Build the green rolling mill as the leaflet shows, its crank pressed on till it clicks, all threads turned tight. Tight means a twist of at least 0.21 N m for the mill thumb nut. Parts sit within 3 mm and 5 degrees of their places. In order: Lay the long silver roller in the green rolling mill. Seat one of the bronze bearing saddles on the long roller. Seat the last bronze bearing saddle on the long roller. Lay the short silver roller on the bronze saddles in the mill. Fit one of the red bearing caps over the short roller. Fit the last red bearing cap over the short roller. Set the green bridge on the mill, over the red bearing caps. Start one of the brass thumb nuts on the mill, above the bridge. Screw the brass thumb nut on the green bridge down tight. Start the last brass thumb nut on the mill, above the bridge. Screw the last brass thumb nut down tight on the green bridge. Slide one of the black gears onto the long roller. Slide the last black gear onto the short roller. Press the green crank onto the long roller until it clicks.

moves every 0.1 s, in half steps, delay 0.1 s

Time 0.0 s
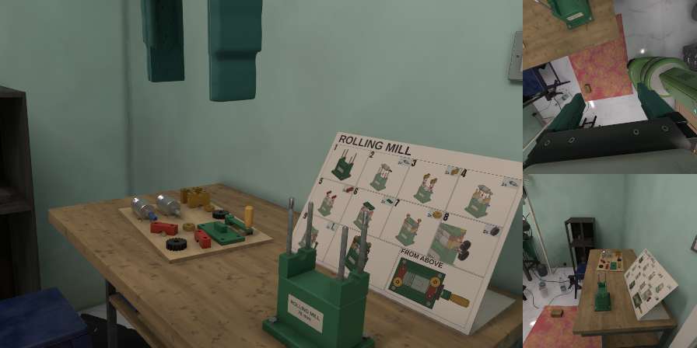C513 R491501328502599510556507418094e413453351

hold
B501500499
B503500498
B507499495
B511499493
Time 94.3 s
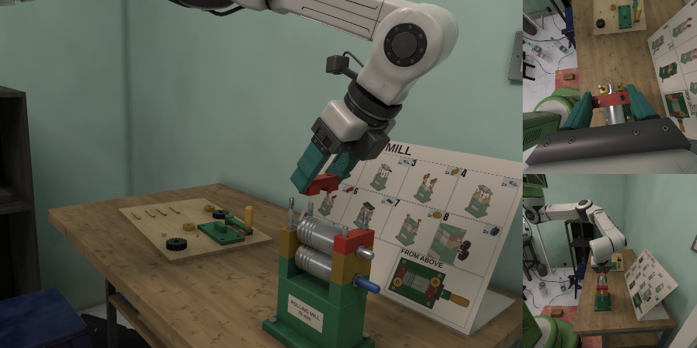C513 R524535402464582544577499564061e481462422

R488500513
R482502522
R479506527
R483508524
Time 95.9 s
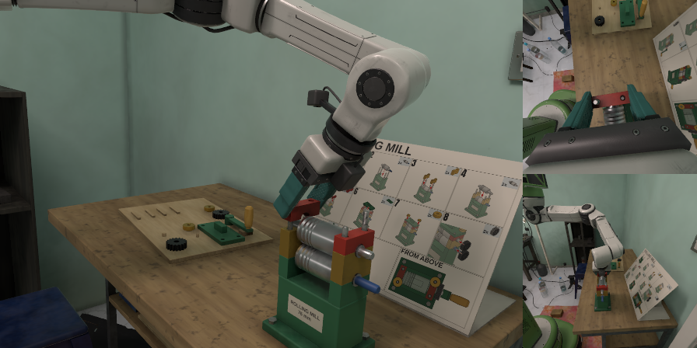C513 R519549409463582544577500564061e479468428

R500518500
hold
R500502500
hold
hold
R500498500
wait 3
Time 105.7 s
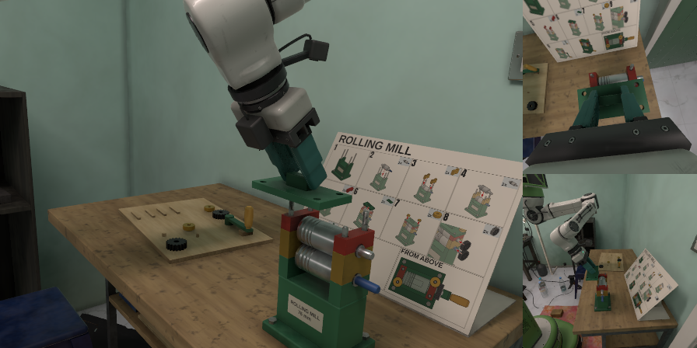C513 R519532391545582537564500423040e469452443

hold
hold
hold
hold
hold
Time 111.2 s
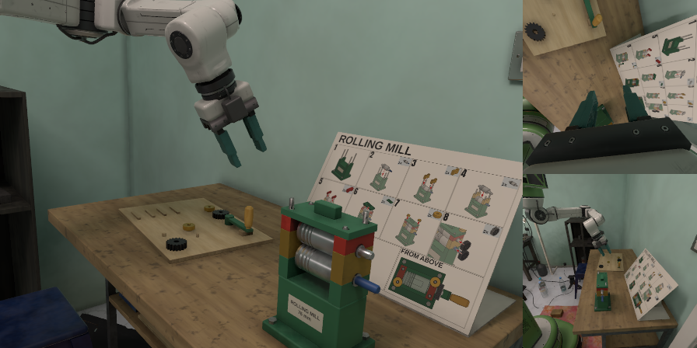C513 R497537451538589525574454548047e408473484

R468518550472446494500
R467520548472446496500
R467520548472446496500
R467522548472444496500e451532498
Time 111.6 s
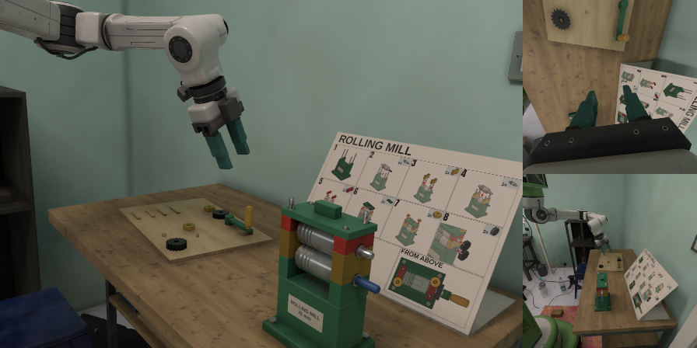C513 R490541461533592521547465581047e396482484

R467524548475444497500e458528497
R467524548475444499500
R468526550476444501500
R468528550478444503500
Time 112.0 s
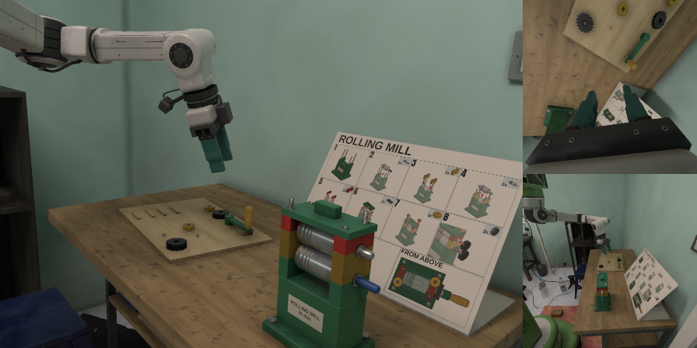C513 R483547472526595516508482598047e388489483

R467530548478444505500
R465532548479442506500
R464536551482442510500e489520494
R464540553482442512500e493516495
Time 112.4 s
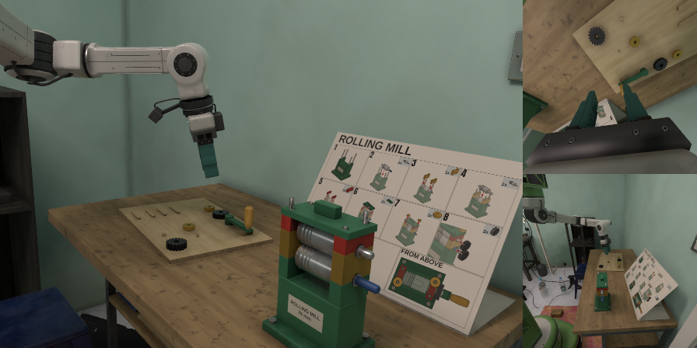C513 R476554482516598510467496594047e384495481

R462546553484442512500e494522493
R461552555486442511500e498526492
R461566555486442513500e504530491
R463578555488446513500e508534488
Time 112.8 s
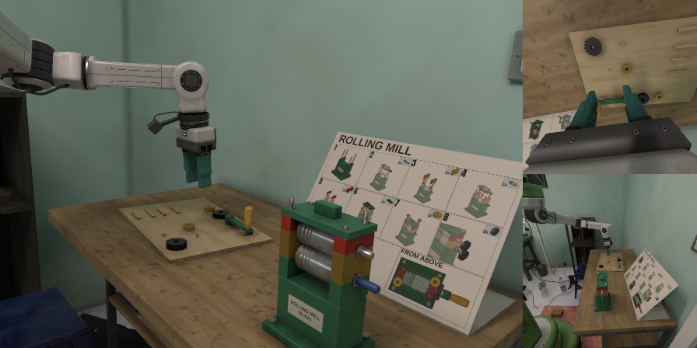C513 R469563492506600504435501576047e383499480

R470586543494460509500e509538486
R480584529499478504500e507538486
R489568515500490502500
R495544507
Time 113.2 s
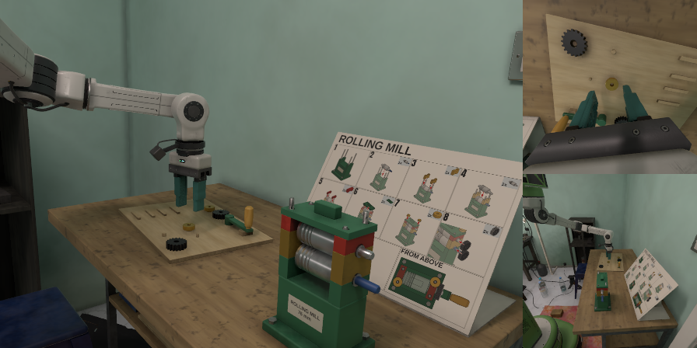C513 R463582500500600499417500556047e385508477

R500520502
R502508500
hold
hold
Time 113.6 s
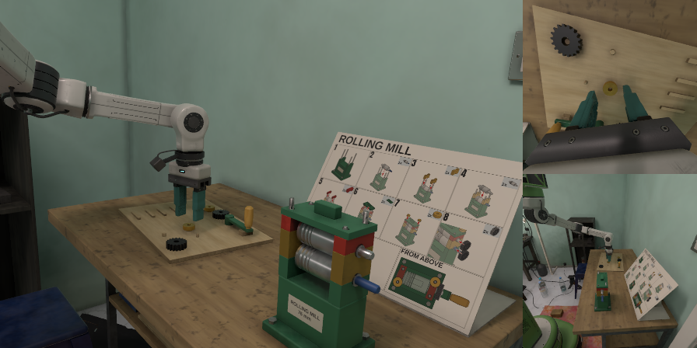C513 R463585501500600500417500556047e386510476

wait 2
R498506500
R498514500
R498524500
R500530500500500500460
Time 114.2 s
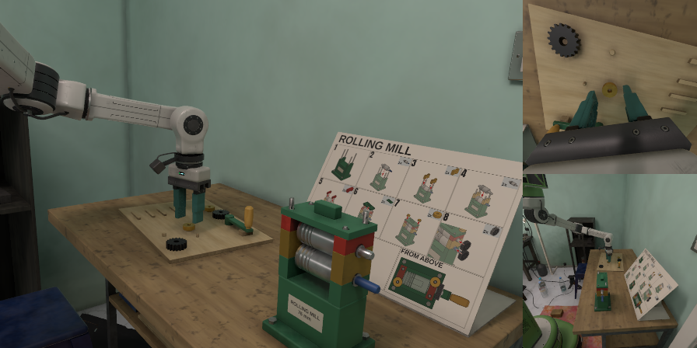C513 R463588501500600500417500556047e386511475

R500528498500500500460
R502520498500502500460
R500508500
R500502500500500500500
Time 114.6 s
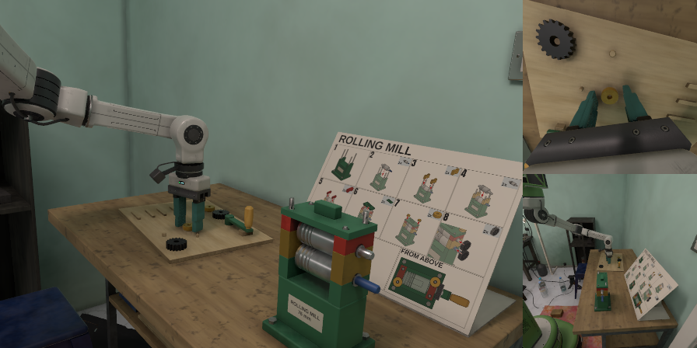C513 R463593501500600500418500557037e387513474

R500500500500500500463
hold
hold
hold
R500486500
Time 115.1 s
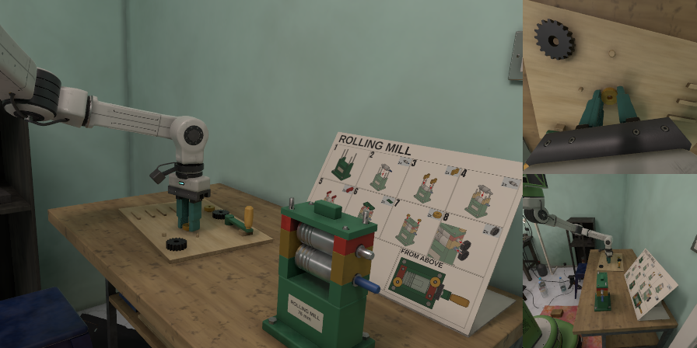C513 R463593501500600500418500557027e387513474

R502468500
R502446498e491470514
R503430495500498500500e491464516
R513414483502494498500e489464515
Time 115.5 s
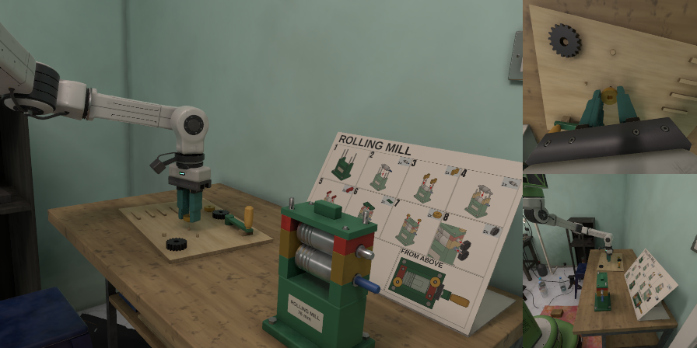C513 R463585501500600500418500557027e386510476

R526406468504490491500e488466513
R539408453508486482500
R549414443512480471500
R558422437514476460500
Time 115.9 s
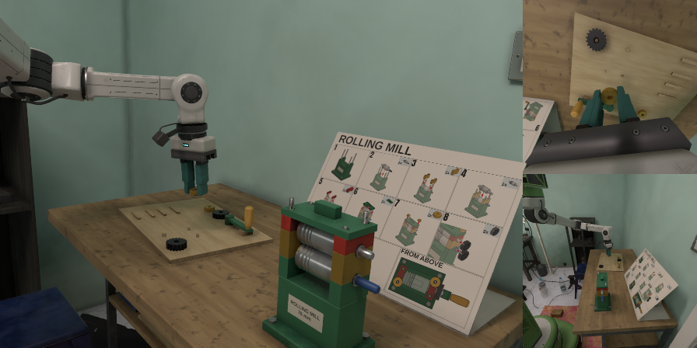C513 R471564491512599507413508548027e381504478

R563430431515474454500
R566438427513470454500e493528487
R567442420509470455500e510530488
R566448417500470463500e535532491
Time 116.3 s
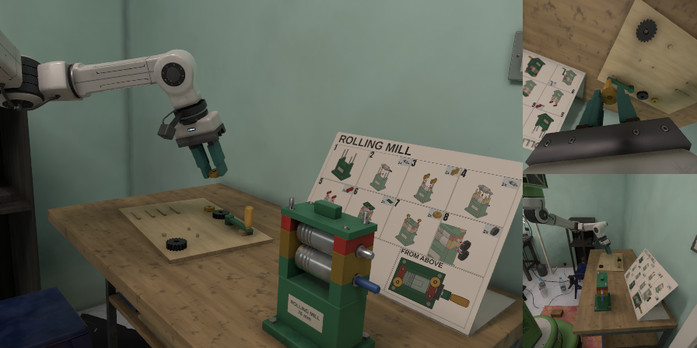C513 R484550476540589522411533531027e380509475

R564452415494468473500e560532492
R564460415488468482500e585524494
R563464411483468487500e599516493
R563468411481468490500e610514487
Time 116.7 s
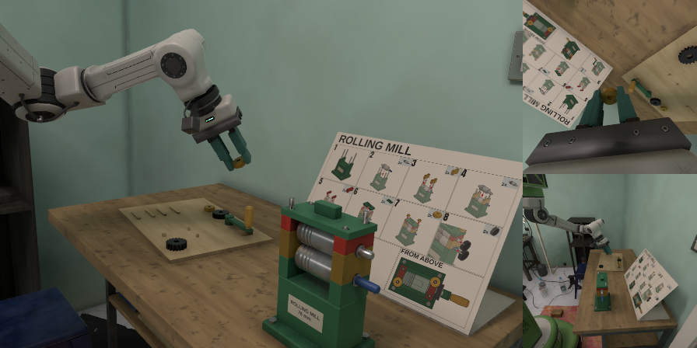C513 R496542461548584525412547511027e390514474

R563472409480468494500e616510480
R562478407478468503500e627500473
R560480406474468514500e637484469
R557486404470470525500e639452471
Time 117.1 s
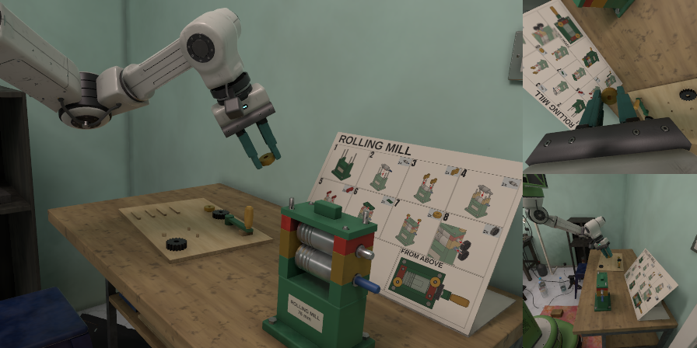C513 R509536441543587523413547483027e415515470

R555488403470472531500e635424472
R555490401471472537500e629414463
R555492401471472539500e620418448
R557496402476476532500e606444433
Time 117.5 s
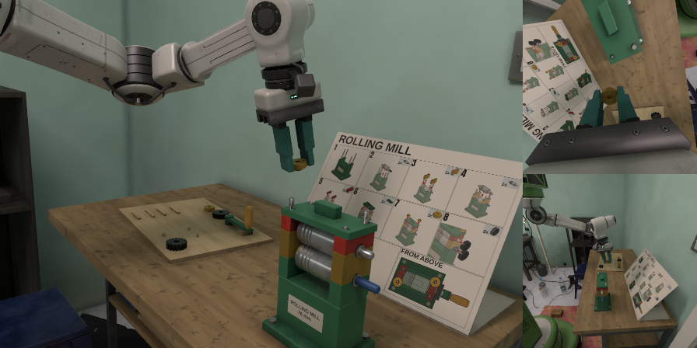C513 R521534421516598510412519457027e444502463

R558502406483480524500e592472421
R553510413491486514500
R548514427497492505500
R534518450
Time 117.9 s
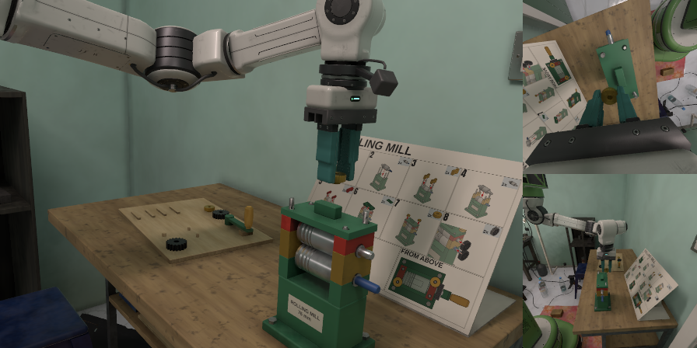C513 R533535402500600500417500444027e464494448

R522518469
R512512487500500500500
R503504495
hold
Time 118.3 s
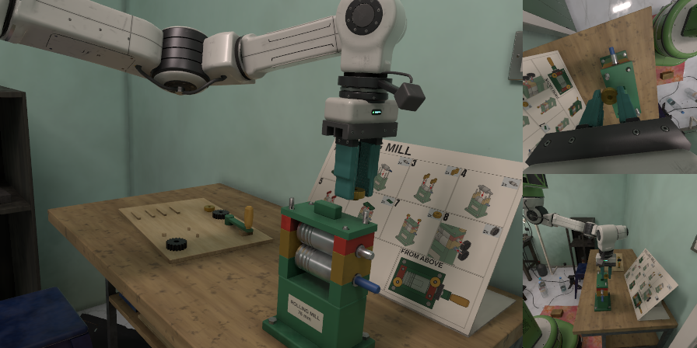C513 R537538396500600500417500444027e469495440

hold
hold
R500500500
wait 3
R501498496500496500500
R505498493500490500500
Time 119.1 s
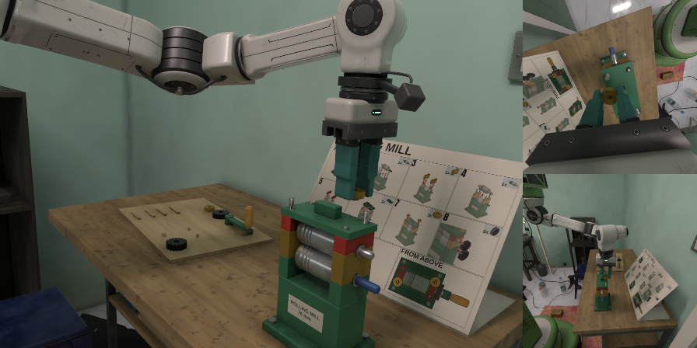C513 R537538396500600500417500444027e469495440

R508500488500484500500
R511502485500480500500
R511504483500478500500
R511504485500478498500
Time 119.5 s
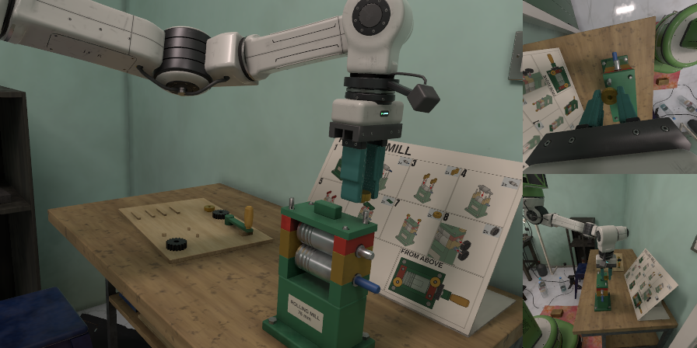C513 R539539393500600500426500432027e471495437

R508504488500482498500
R506504491500490500500
R505506493500496500500
R502508498e502496500
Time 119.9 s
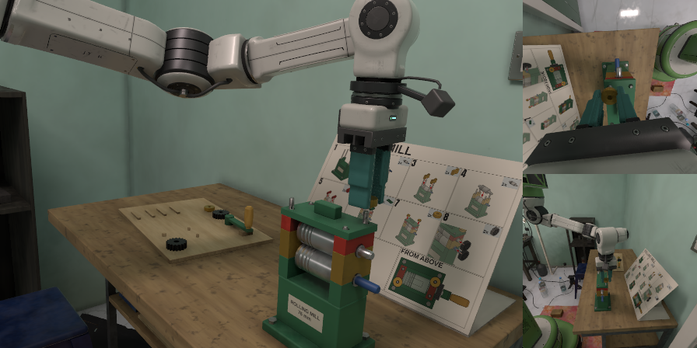C513 R540540391500600500432500426027e472496435

R500510500
R500510502
R500508500
hold
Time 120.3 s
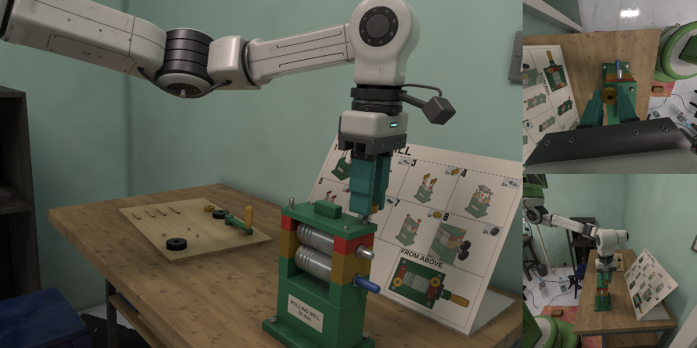C513 R541542391500600500433500426027e472496435

hold
hold
R500508500
R500516500500508500500
R500514500500548500500
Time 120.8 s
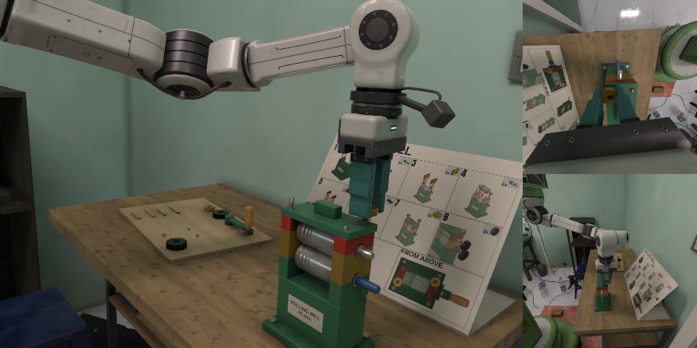C513 R540544390500600500431500428027e472497435

R500504500500594500500
R500502500500618500500e501484506
R500502500500624500500
R500502500500624500500
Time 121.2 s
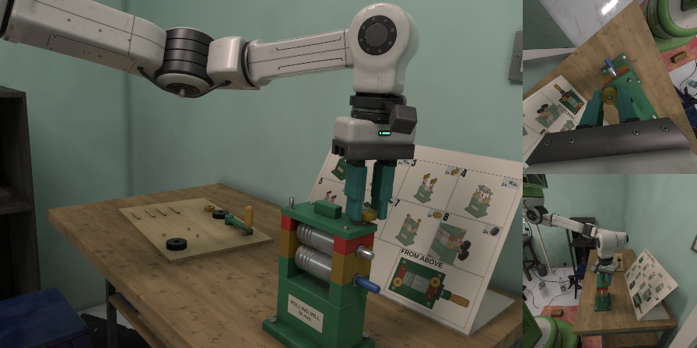C513 R540544391500600500401500484027e472495436

R500502500500622500500e501484506
R500502500500622500500
R500502500500624500500
R500502500500624500500e501486504
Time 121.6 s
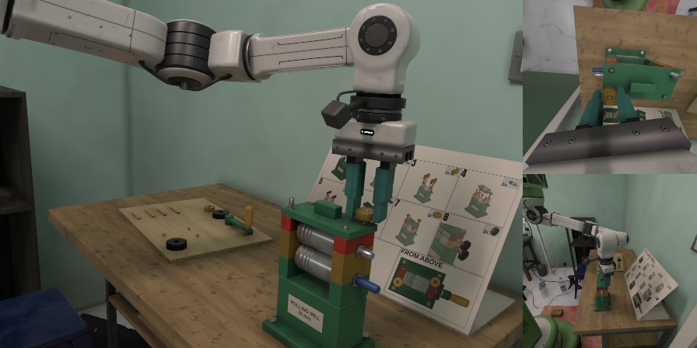C513 R540544390500600500434500575027e472491437

R500502500500624500500
R500502500500622500500
R500502500500622500500
R500502500500624500500e501484504
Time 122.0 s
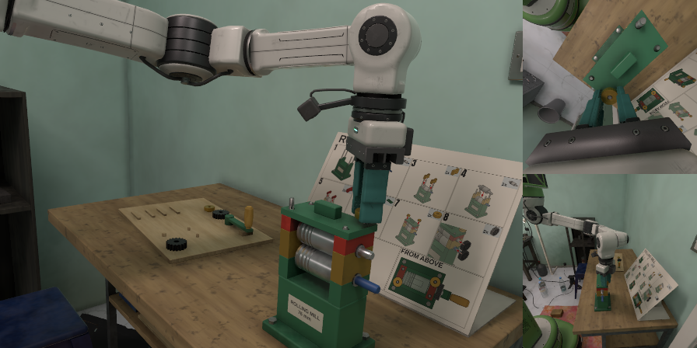C513 R540544390500600500505500600027e472490437

R500502500500624500500
R500502500500624500500
R500502502500622500500
R500502502500622500500e500490502
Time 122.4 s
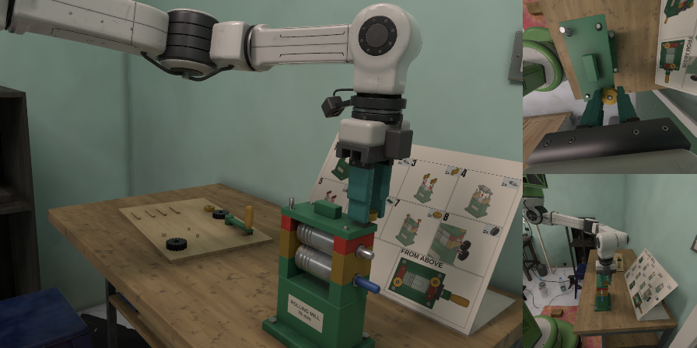C513 R540544390500600500581500558027e473487438

R500502502500624500500
R500502502500624500500
R500502502500624500500e500492502
R500502502500622500500
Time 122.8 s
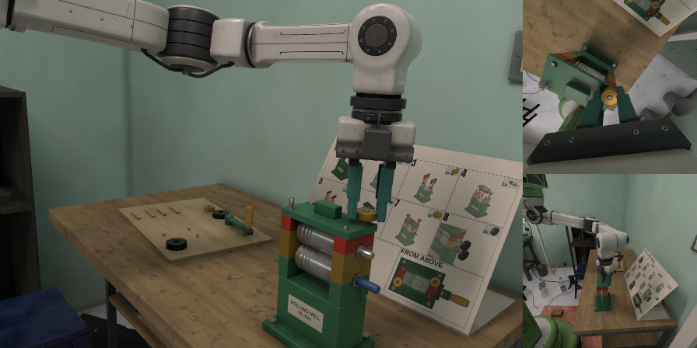C513 R540544390500600500593500463027e473485438

R500502502500622500500
R500502502500624500500e500492502
R500502502500624500510
R500502502500622500508
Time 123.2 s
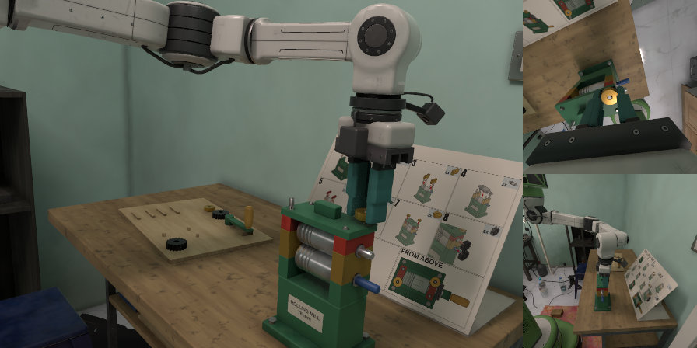C513 R540545390500600500529500404027e473483438

R500502502500614500500e502494500
R500500500500574500500
R500498498500522500500
R500498498500456500500
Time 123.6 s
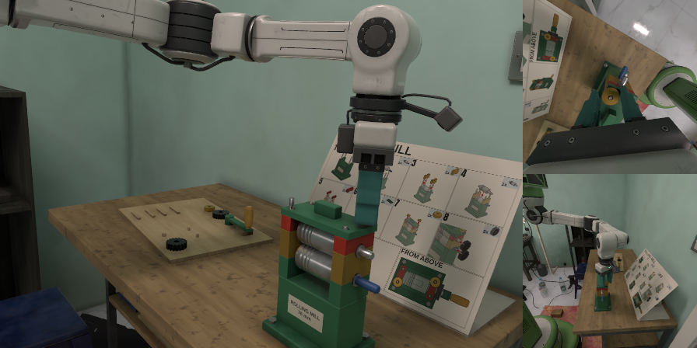C513 R540545391500600500477500403035e473483438

R500498500500404500500
R500498500500382500500e502504498
R500500500500378500500
R500498500500376500500e500502500
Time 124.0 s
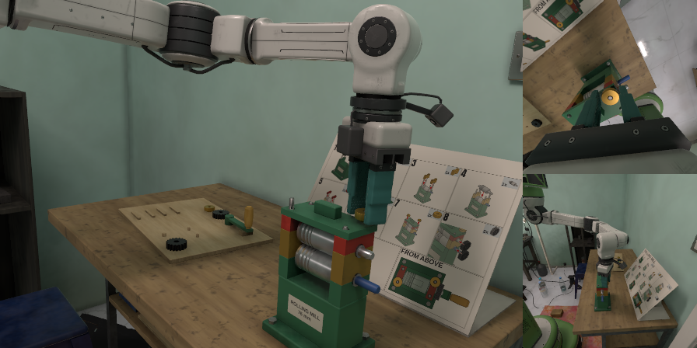C513 R541545391500600500541500409035e473484438

R500500500500376500500
R500498500500376500500
R500500498500378500500e498504500
R500500500500378500500
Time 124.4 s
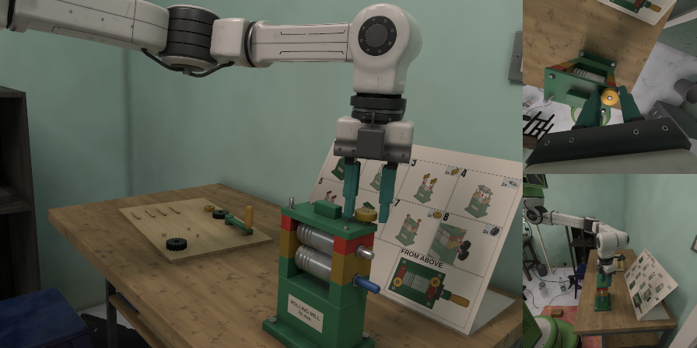C513 R540544391500600500597500475035e473485438

R500500500502376500500
R498500500500376500500
R500498498500376500500e500506498
R500500500500376500500
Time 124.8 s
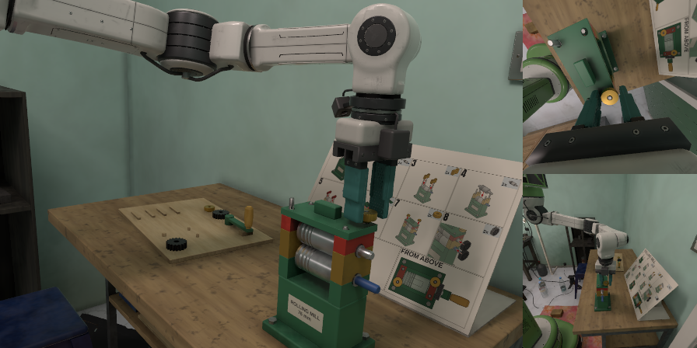C513 R540544391500600500573500568035e473487438

R500500500500378500500
R500500500500378500500e500508498
R500498500500376500500
R500500498500376500500
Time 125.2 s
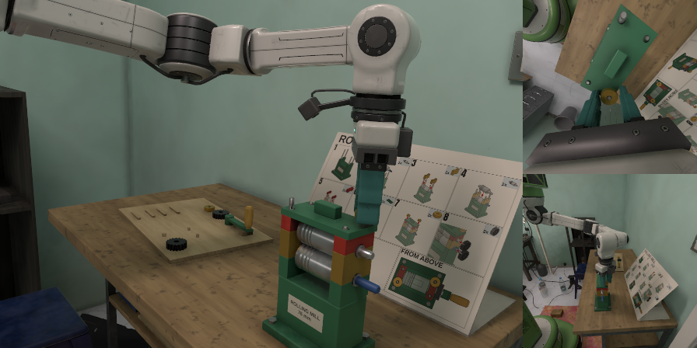C513 R541544391500600500504500600035e472489437

R500500498500378500500e498510498
R500500500500378500500
R500498500500376500500
R500500500500376500500e496512499
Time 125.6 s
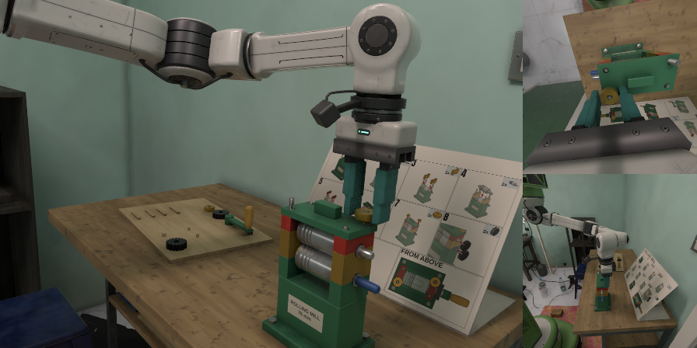C513 R540544391500600500424500565035e472491437

R500500500500378500500
R500500500500378500500
R500500498500376500465e497514496
R500500500500376500500
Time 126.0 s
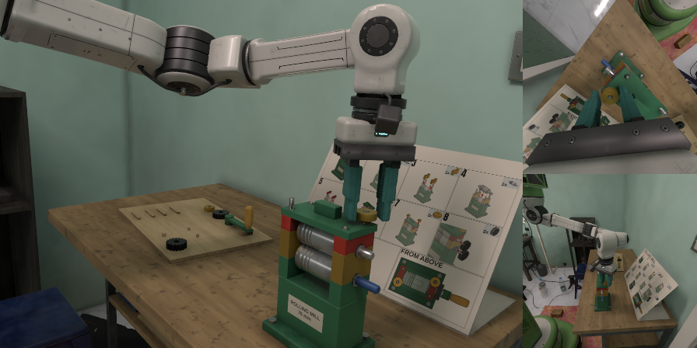C513 R540545391500600500402500482035e472494436

R500500500500386500500
R500500500500426500500
hold
hold
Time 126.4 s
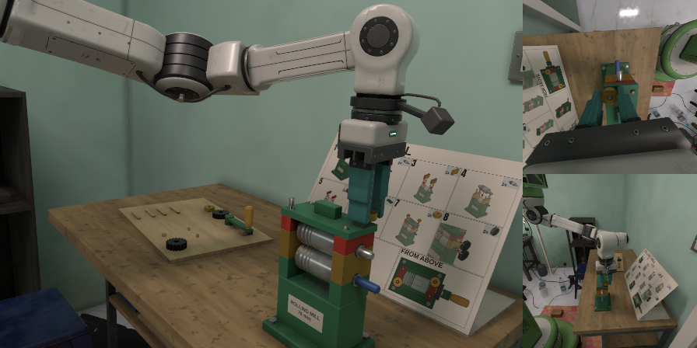C513 R540545390500600500434499425029e472498435

hold
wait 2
R500498500500548498500e501488506
R500500500500598498500
R500500500500622500500
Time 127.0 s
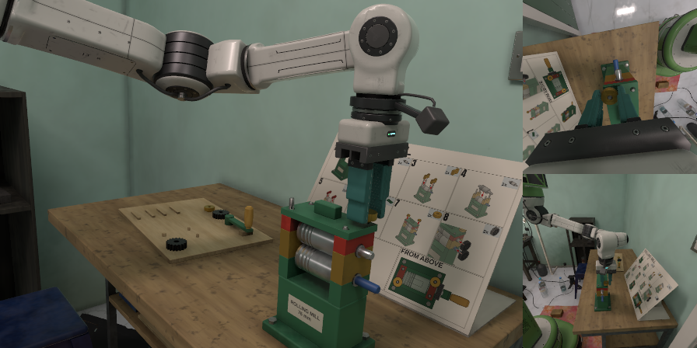C513 R540545390500600499418500442029e472497435

R500500500502624500500e503482505
R500500500500622498500
R500500500500622500500
R500500500500624500500e501484504
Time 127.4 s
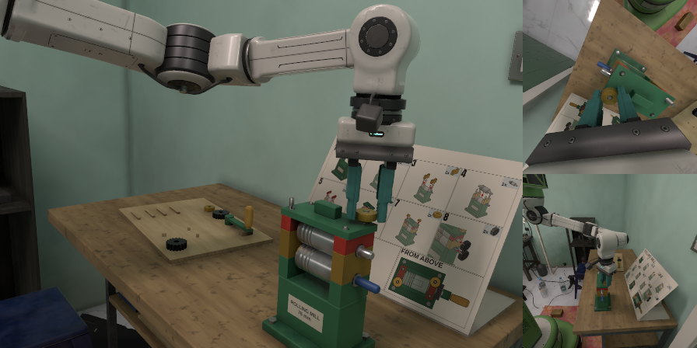C513 R540545390500600500407500538029e472493436

R500500500500624498500
R500500500500624500500
R500500500500624500500e501486504
R500498500500622500500
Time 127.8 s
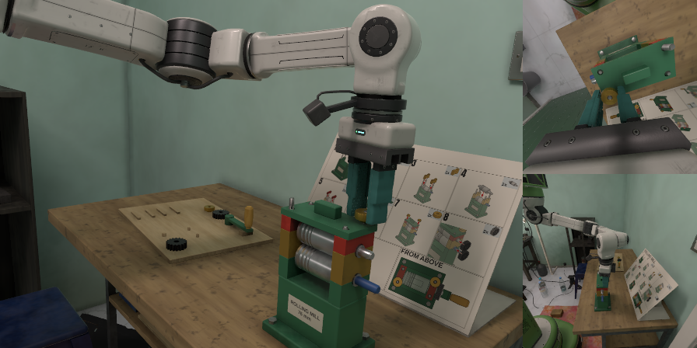C513 R540545390500600500461500592029e472491437

R500500500500622500500
R500500500500624500500e499488504
R500500500500624500500
R500500500500622500500
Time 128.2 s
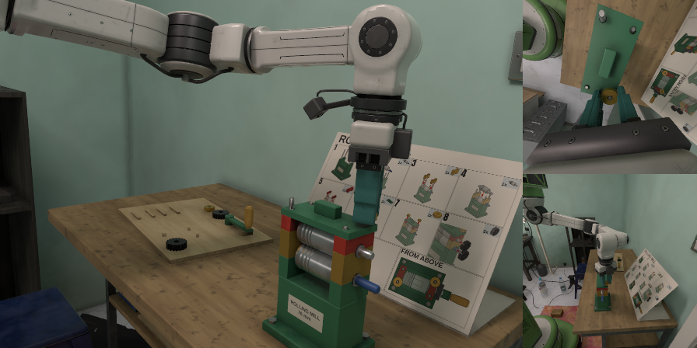C513 R540545390500600500557500582029e473488437

R500500502500622500500e499490504
R500500502500624500500
R500500502500624500500
R500500502500622500500e500490502
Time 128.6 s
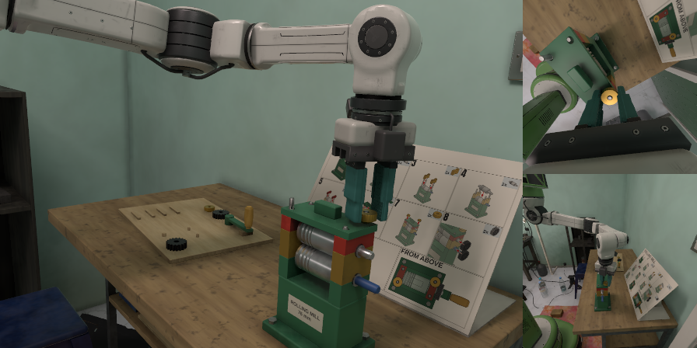C513 R540545390500600500600500507029e473486438

R500500502500622500500
R500500502500624500500
R500500502500624500500e500492502
R500500502500622500500
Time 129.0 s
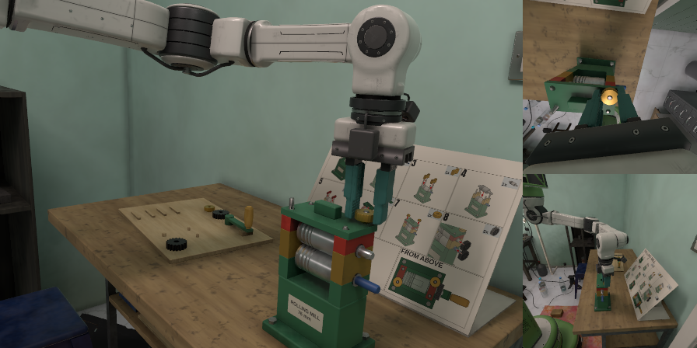C513 R540545390500600500576500435029e473485438

R500500502500622500510
R500500502500624500506e500490502
R500500502500616500500
R500498500500574500500
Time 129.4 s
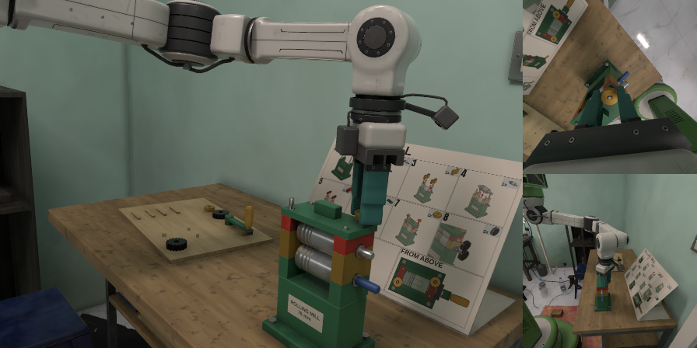C513 R540545391500600500488500401037e473483438

R500498498500520500500
R500498498500456500500
R500498500500406500500e500502500
R500498500500380500500
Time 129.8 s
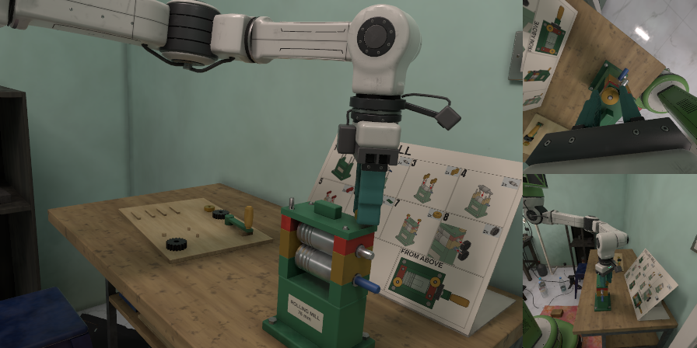C513 R540545391500600500509500400035e473483438

R500498500500376500500e500502500
R500500500500376500500
R500500500500378500500
R500500500500378500500e500508498
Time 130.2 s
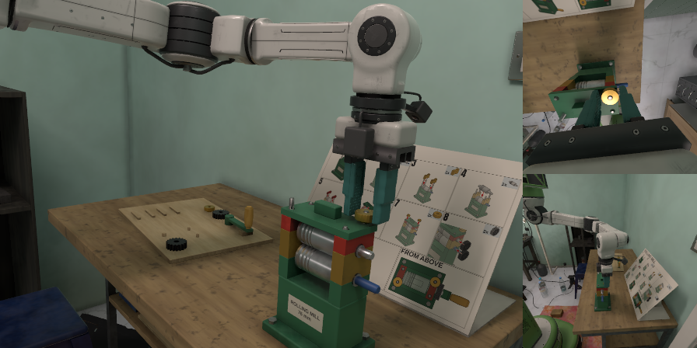C513 R540545391500600500577500436035e473484438

R500500498500376500500
R500500500500376500500e502504498
R500500500500376500500
R500498500500376500500
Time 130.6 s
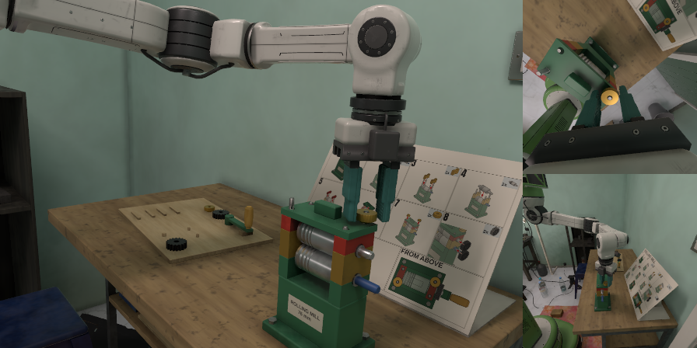C513 R541545391500600500595500531035e473486438

R498500498500378500500e498506500
R500500500500378500500
R500498500500376500500
R500500500500376500500e501510496
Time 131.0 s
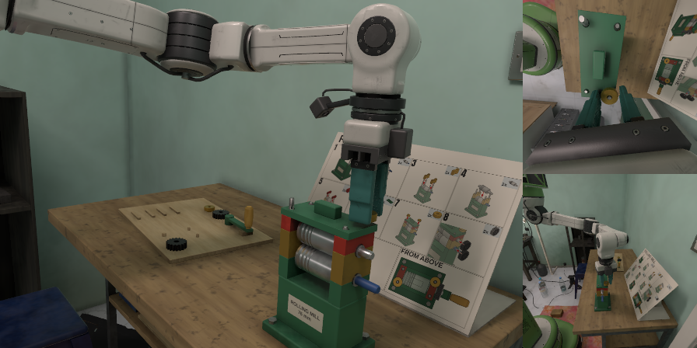C513 R541544391500600500546500589035e473487438

R500500500500378500500
R500498500500378500500
R500500498498376500500e500510498
R500500498500376500500
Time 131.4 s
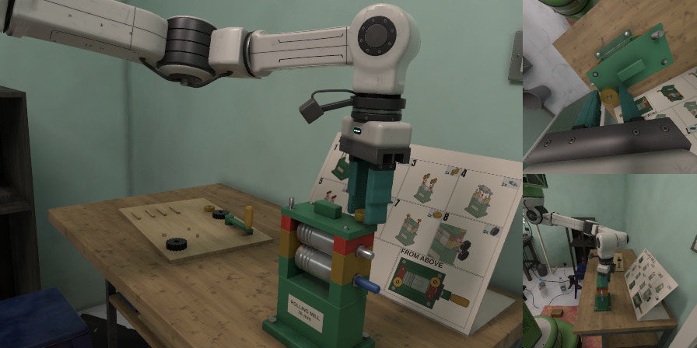C513 R540544391500600500459500591035e472490437

R500500500500376500500
R500500500500378500500e499512496
R500500500500378500500
R500498500500376500500
